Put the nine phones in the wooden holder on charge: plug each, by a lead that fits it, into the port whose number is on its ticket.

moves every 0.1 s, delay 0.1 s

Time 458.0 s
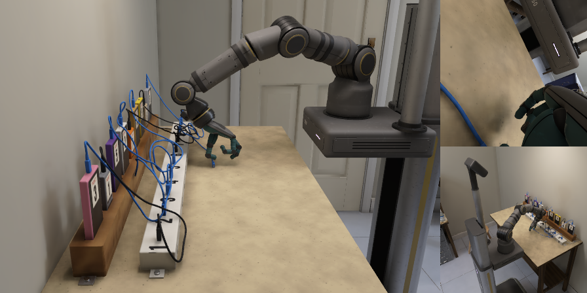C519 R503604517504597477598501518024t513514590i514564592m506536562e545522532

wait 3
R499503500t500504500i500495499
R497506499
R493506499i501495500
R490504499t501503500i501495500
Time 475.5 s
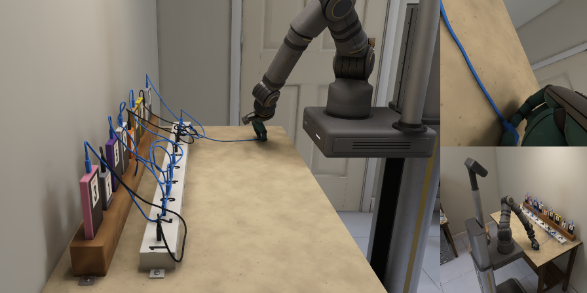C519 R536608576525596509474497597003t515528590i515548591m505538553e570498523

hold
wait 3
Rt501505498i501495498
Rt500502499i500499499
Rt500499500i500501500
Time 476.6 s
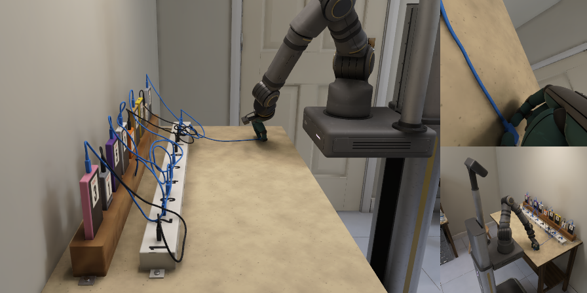C519 R536608576525596509475497597005t515526590i515550591m505538553e570498523

Rt500500501m500499502
Rt500505501i500496501m500498510
Rt500505500
Rt500501500i500499500
Rt500502498i500498498m500501501
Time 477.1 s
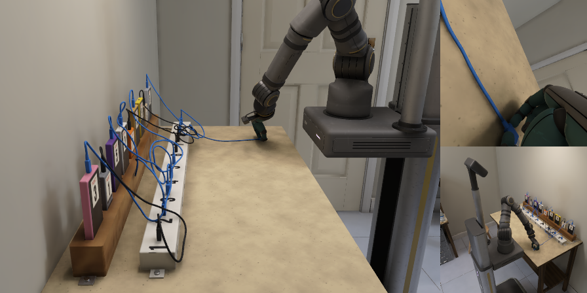C519 R536608576525596509475497597002t515528591i515549592m505536562e570497523

Rt501505497i501495497m500500498
Rt501508496i501493496m500500497
Rt501506497i501495497m500500497
Rt501504498i501496498m500500497
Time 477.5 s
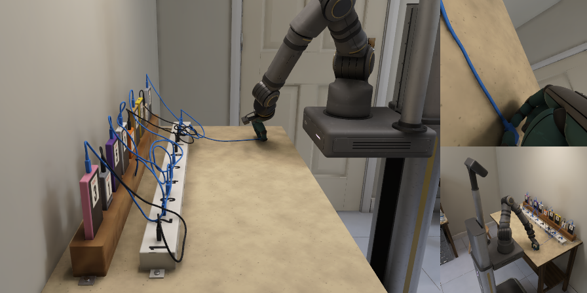C519 R536608576525596509475497597002t515528590i515549591m505536560e570498523

Rt500503499m500500497
Ri500497499
Rm500500498
Rm500501498
R500498500
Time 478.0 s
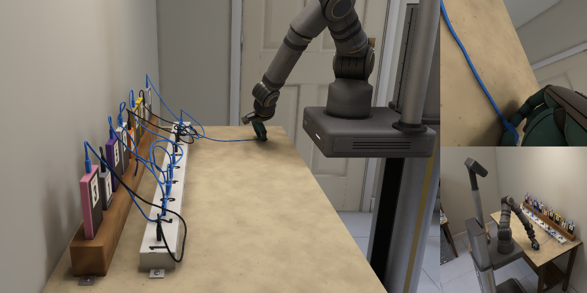C519 R536608576525596509475497597002t515528590i515549591m505536556e570498523

R499489500501499498500
R499481498502496494500
R496478496505490485500
R494480494508484477500
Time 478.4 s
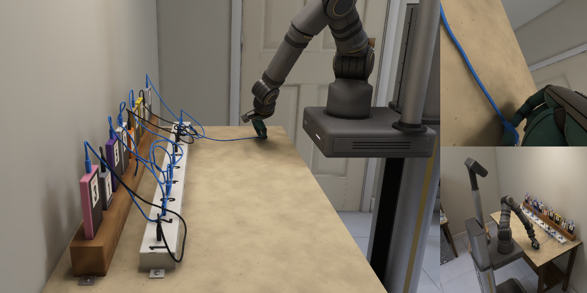C519 R536604575528595511472497596002t514528590i515549591m505537555e572495525

R492483492511480470500
R491485490512479467500
R491487488513479466500
R490488486513479466500
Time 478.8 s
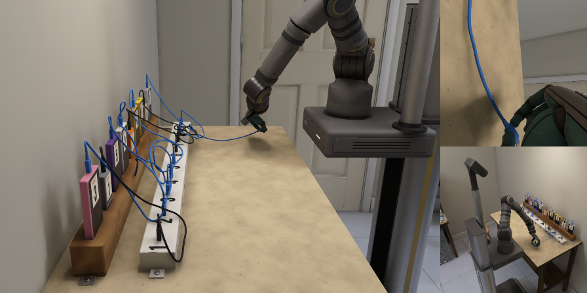C519 R534598573553579531451499587002t514528590i515549591m505537555e569498524

R490489485513480467500
R490490484513480467500
R490491483513480466500
R490492482513481466500
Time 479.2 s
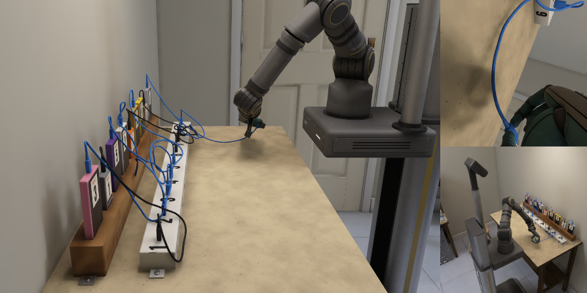C519 R532594569566553553434507575002t514528590i515549591m505537555e567503521

R490492482514481466500
R490492483515482466500
R491491483515482466500
R491491482515482466500
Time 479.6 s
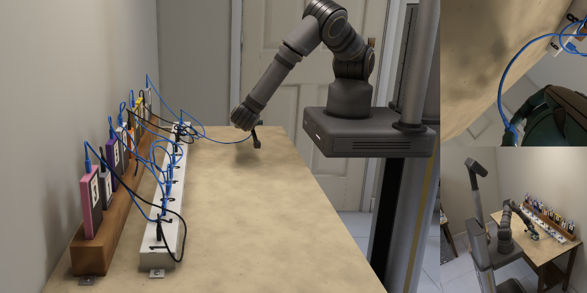C519 R528590564565515574425524561002t514528590i515549591m505537555e564511516

R490490481515482466500
R490489481516483466500
R489488482517484466500
R488487482517484465500
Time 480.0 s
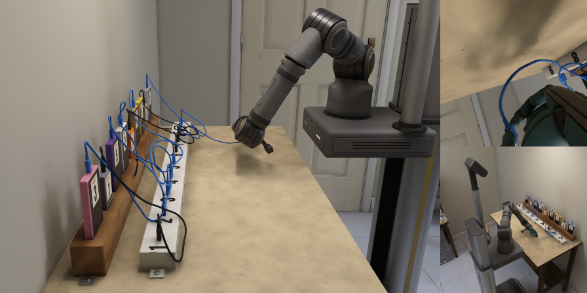C519 R524585557544474586427546551002t514528590i515549591m505537555e564518512

R485487483517485465500
R483486484517485465500
R481486486518486465500
R479485488518486464500
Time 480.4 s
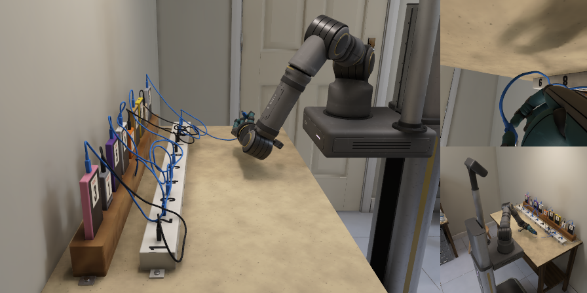C519 R519580551516448584438561550002t514528590i515549591m505537555e565520511

R476485490518487464500
R473484492517488464500
R471484493517489464500
R470484494517489463500
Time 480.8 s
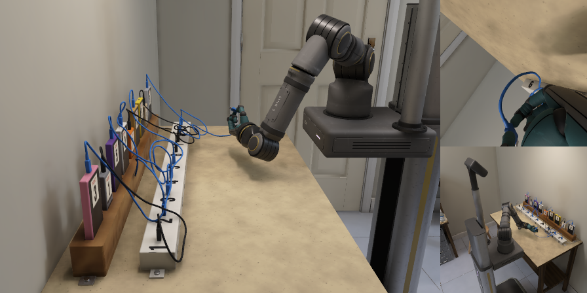C519 R510574547479432570458571556002t514528590i515549591m505537555e566519511

R469484495517489463500
R468483495517490463500
R468482496518490463500
R467482496518490463500
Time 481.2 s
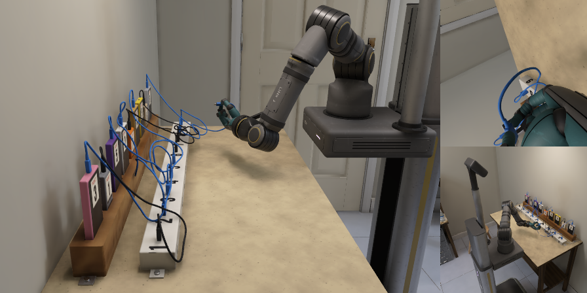C519 R497568543439438550484571568002t514528590i515549591m505537555e566511515

R467481496519490463500
R465481497519490464500
R464482500520489465500
R463484504520489465500
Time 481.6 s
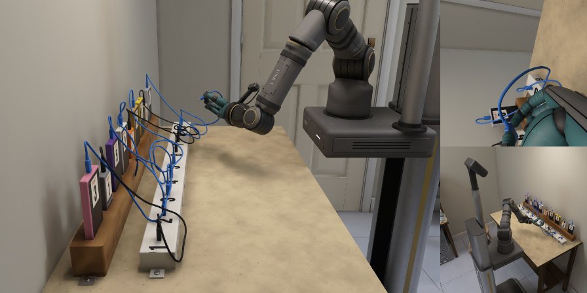C519 R487564541415458532501559580002t514528590i515549591m505537555e566505519

R462486510521488465500t501504499i501495498m500500499
R462488514521487466500i501495497
R462490518522486467500t501505498i501494497m500500498
R462492520523486468500t500507497
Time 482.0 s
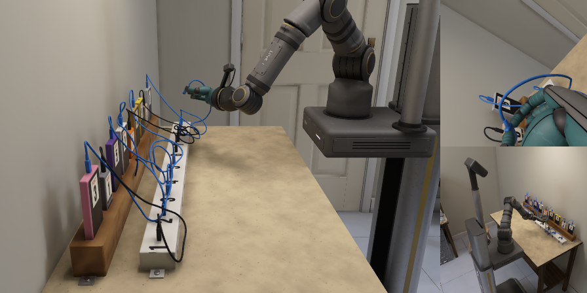C519 R473560543401490514509536593002t515528590i515548591m505537554e565499526

R461495521524485469500i501493496
R463499519522485471500t501508497
R474500514516489480500t501508496
hold
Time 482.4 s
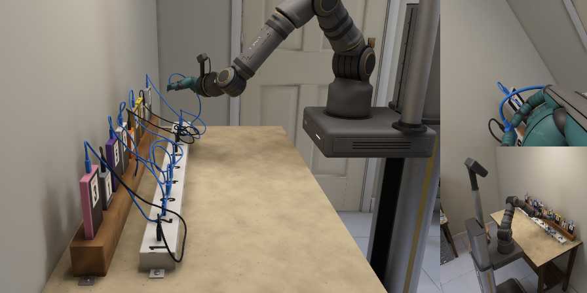C519 R460559548403524499501507600002t515528590i515548591m505537553e563496532

hold
Rt500506498i501495498
Rt500504499i501497499
Rm500500501
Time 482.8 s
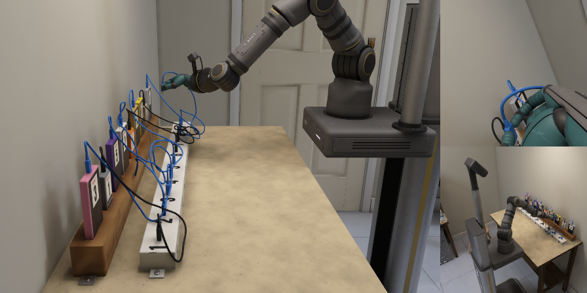C519 R457560550405533497496500600002t515528591i515548592m505537553e562496534

R494500497500500499500
R485500492501501499500i500496498
R477501487502502498500
R473501485503502497500
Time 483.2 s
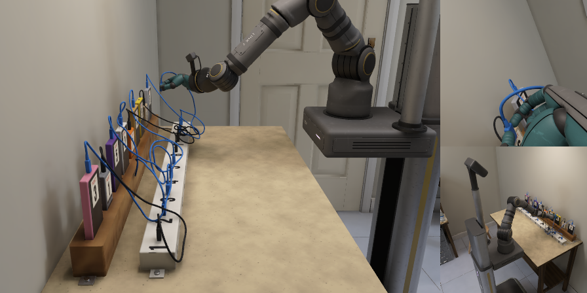C519 R456560549406533497497500600002t515528591i516549592m505537554e561497533

R472501484503502497500
R472501484503502497500
R476502487m500500501
R481505493501501499500
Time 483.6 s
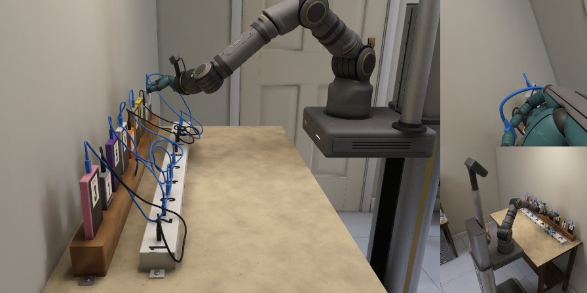C519 R446560543407536501499496600002t515528591i515548592m505537554e555504532

R488505498t501505498i501495498
R494504500t501504498i501496498
hold
Rt500504498
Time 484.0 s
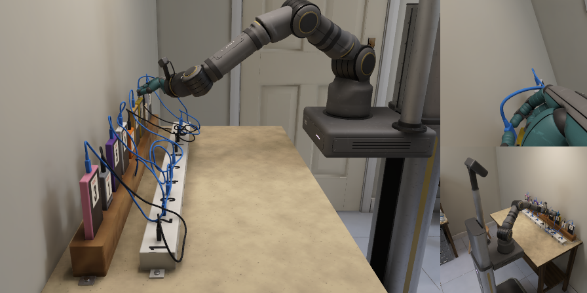C519 R441562541407537502500495600002t515528591i515548592m505537555e551509531

hold
hold
R500499501499500500500
R501499502498501500500
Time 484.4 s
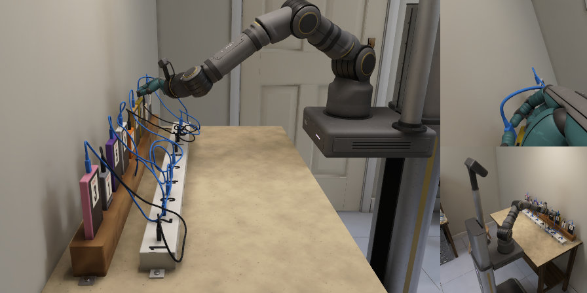C519 R441562541407537502500495600002t515528591i516548592m505537555e551509531

R501500502
R501502502
R500503501
R500504501
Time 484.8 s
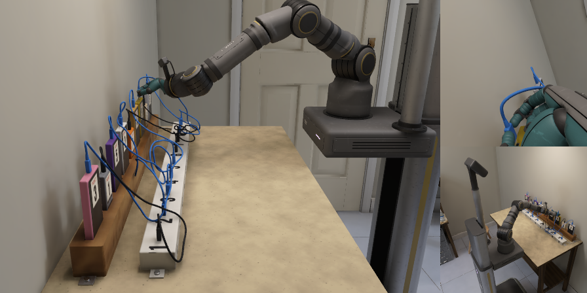C519 R442562541407537502501497600002t515528591i516548592m505537555e551509531

R500503501
R500503501
hold
Rt500505498
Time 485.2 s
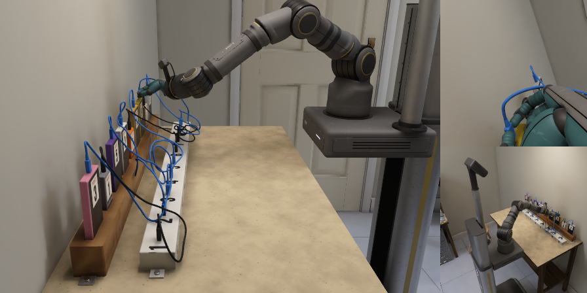C519 R442563541407537502501497600002t515528591i516548592m505537555e551510531

Ri500495498m500500499
Rt501506497i501494497
Rt500507497
Rt500508496i501493496m500500499
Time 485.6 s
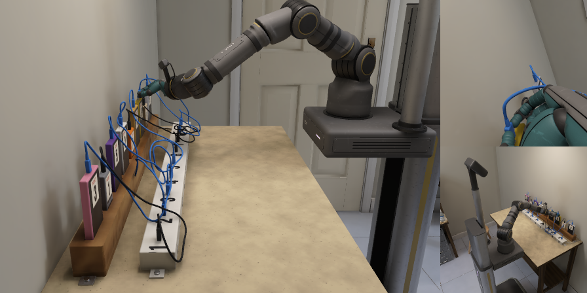C519 R442563541407537502501497600002t515528591i515548592m505537554e551510531

R500500500t500509496i501492496
R500497501
R500496501
R501496501t500507497i501493497
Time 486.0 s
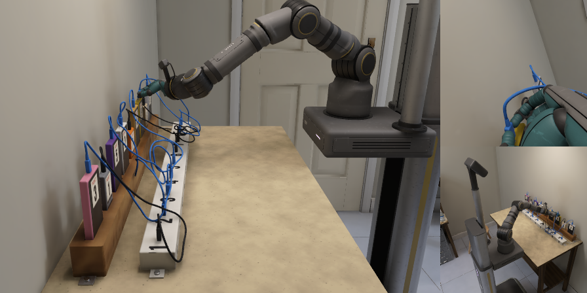C519 R442563541407537502501496600002t515528591i515548592m505537553e551509531

Rt500505498i501495498
Rt501504498i501496498
Rm500500501
hold
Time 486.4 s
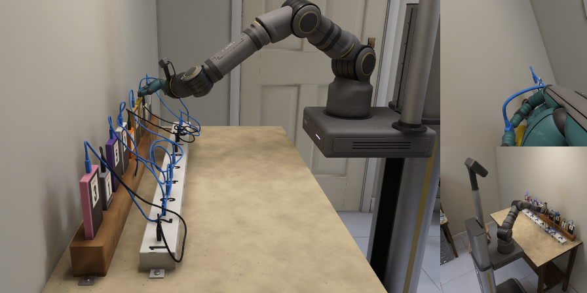C519 R442562541407537502501496600002t514528591i515549592m505537553e551509531

hold
hold
R500498500500501496500
R499498500500502492500
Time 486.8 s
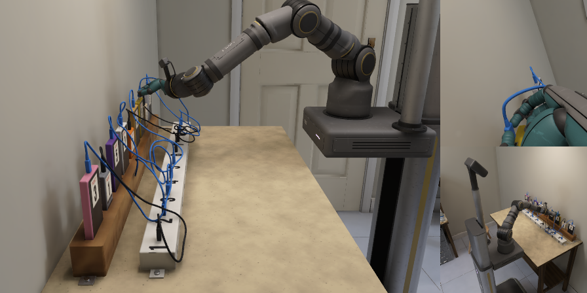C519 R442562541407537502501496600002t515528590i516548592m505537554e551509531

R498499501501502489500e493498514
R498499501501502491500e489497525
hold
hold
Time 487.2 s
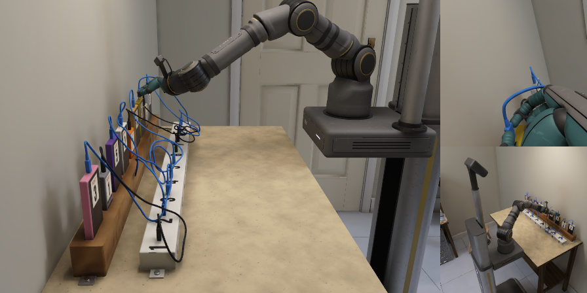C519 R442563541411546505503495600002t515528590i516548592m505537554e549509535

R500498501
hold
hold
R500500501497499500500
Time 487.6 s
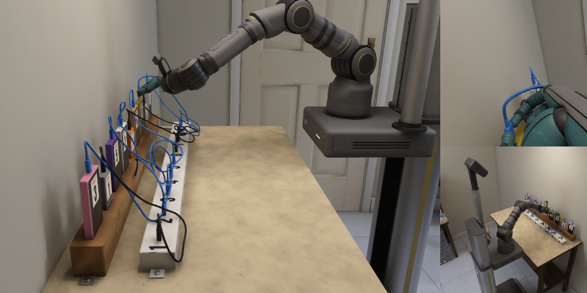C519 R442562541412547505503495600002t515528591i516548592m505537554e548508538

R501501501495499500500
R501503501
R501504501
R500504501
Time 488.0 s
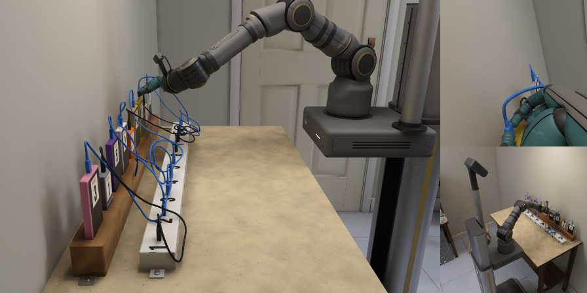C519 R442563541412547503502499600002t515528591i516548592m505537554e548507539

R500503501
hold
Rt500505498i501495498
Rt500506498
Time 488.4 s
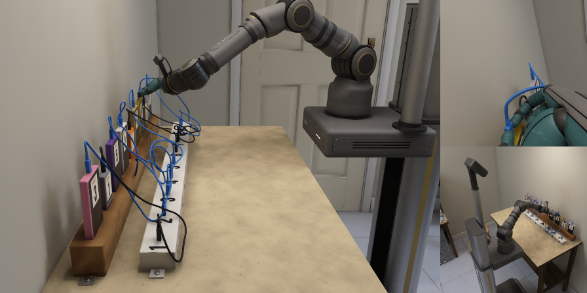C519 R442564541412547502502499600002t516528590i516548592m505537554e548507539

Rt500507497i501494497m500500499
Rt500508497i501493497
Rt500509496i501492496
R500502501500500499500e496502508
R499502501501500498500e491503518
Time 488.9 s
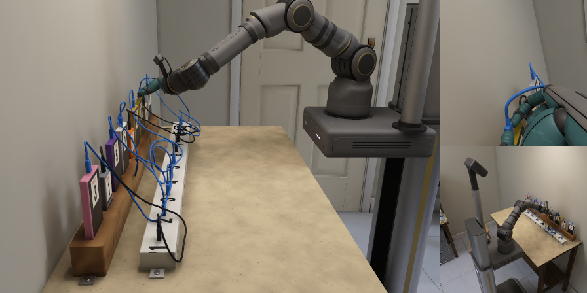C519 R442564541412547502502499600002t516528591i516548592m505537553e548507539

R499501501e490503522
hold
R499500501500500499500
R499500501
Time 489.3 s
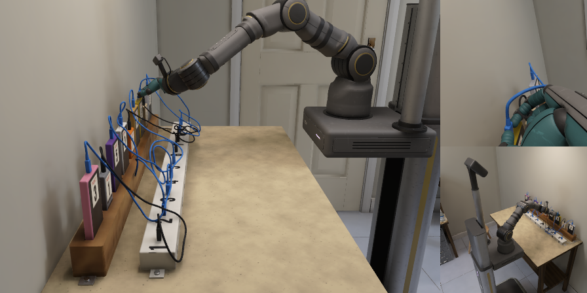C519 R442564541413549503502498600002t516528591i516548592m505537553e546508544

hold
hold
hold
R498500501
